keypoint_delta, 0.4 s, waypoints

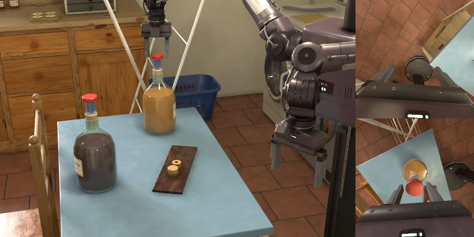R -90 600 1915, 0 100 0, 100 0 -10, 62. L 276 644 1081, 0 100 0, -70 0 71, 110. Base. Camera 919, -1 42 91, 100 2 0

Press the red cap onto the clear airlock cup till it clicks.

R500493500501500500501500500 L500500500 B500500500
